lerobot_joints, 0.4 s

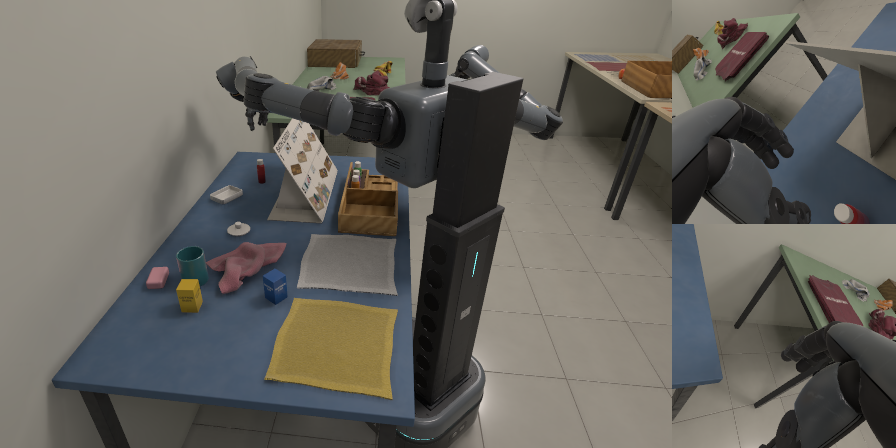R joints -36 58 53 136 76 -81 11, 372 -479 265, 0 0 -100, 100 0 0, 96, tips 17 -13 122, 29 106 123, 6 107 125, -18 107 121. L joints 88 53 -81 62 126 -61 -46, 712 178 239, 0 0 -100, -41 91 0, 45, tips 17 -16 124, 26 -78 125, 6 -78 125, -13 -41 66. Torso joints 660. Base. Camera -729 968 789, 66 -54 -52, -63 -78 -1
{"right_j1.pos": -35.8, "right_j2.pos": 57.9, "right_j3.pos": 53.1, "right_j4.pos": 135.8, "right_j5.pos": 76.3, "right_j6.pos": -80.8, "right_j7.pos": 11.0, "right_grip.pos": 100, "right_thumb_x.pos": 16.8, "right_thumb_y.pos": -12.7, "right_thumb_z.pos": 121.9, "right_index_x.pos": 29.1, "right_index_y.pos": 106.0, "right_index_z.pos": 123.5, "right_middle_x.pos": 5.6, "right_middle_y.pos": 107.0, "right_middle_z.pos": 124.6, "right_ring_x.pos": -18.0, "right_ring_y.pos": 106.8, "right_ring_z.pos": 121.1, "left_j1.pos": 88.2, "left_j2.pos": 53.0, "left_j3.pos": -81.0, "left_j4.pos": 62.1, "left_j5.pos": 126.4, "left_j6.pos": -61.0, "left_j7.pos": -46.3, "left_grip.pos": 47, "left_thumb_x.pos": 16.9, "left_thumb_y.pos": -16.2, "left_thumb_z.pos": 123.6, "left_index_x.pos": 26.4, "left_index_y.pos": -77.7, "left_index_z.pos": 124.5, "left_middle_x.pos": 5.6, "left_middle_y.pos": -78.0, "left_middle_z.pos": 124.9, "left_ring_x.pos": -13.1, "left_ring_y.pos": -40.5, "left_ring_z.pos": 66.3, "t1.pos": 659.5, "forward.pos": 0.0, "left.pos": 0.0, "turn_left.pos": 0.0}

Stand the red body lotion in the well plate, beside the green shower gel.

{"right_j1.pos": -35.9, "right_j2.pos": 57.8, "right_j3.pos": 53.0, "right_j4.pos": 135.8, "right_j5.pos": 76.2, "right_j6.pos": -80.7, "right_j7.pos": 11.0, "right_grip.pos": 100, "right_thumb_x.pos": 16.8, "right_thumb_y.pos": -12.7, "right_thumb_z.pos": 121.9, "right_index_x.pos": 29.1, "right_index_y.pos": 105.9, "right_index_z.pos": 123.5, "right_middle_x.pos": 5.6, "right_middle_y.pos": 107.0, "right_middle_z.pos": 124.6, "right_ring_x.pos": -18.0, "right_ring_y.pos": 106.8, "right_ring_z.pos": 121.1, "left_j1.pos": 82.5, "left_j2.pos": 50.2, "left_j3.pos": -81.3, "left_j4.pos": 60.4, "left_j5.pos": 125.4, "left_j6.pos": -56.1, "left_j7.pos": -49.8, "left_grip.pos": 47, "left_thumb_x.pos": 16.9, "left_thumb_y.pos": -15.9, "left_thumb_z.pos": 123.6, "left_index_x.pos": 25.9, "left_index_y.pos": -77.8, "left_index_z.pos": 124.5, "left_middle_x.pos": 5.6, "left_middle_y.pos": -78.1, "left_middle_z.pos": 124.8, "left_ring_x.pos": -13.3, "left_ring_y.pos": -40.5, "left_ring_z.pos": 66.0, "t1.pos": 660.3, "forward.pos": 0.1, "left.pos": 0.0, "turn_left.pos": 0.0}
